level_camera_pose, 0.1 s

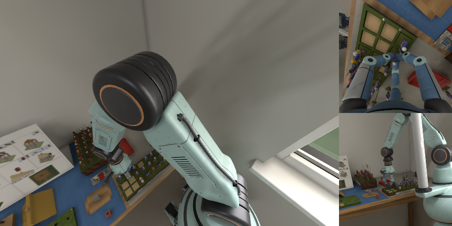R -225 647 194, 5 100 -5, -64 7 77, 6, tips 0 -12 146, 10 5 146, -9 5 146. Base. Head -41 46. Camera 698, 0 72 70, 100 0 0
R444662298505600495436507577006t500500500i500500500m500500500 B500500500 E500500

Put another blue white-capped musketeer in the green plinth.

R444662298505600495436507577000t500500499m500499500
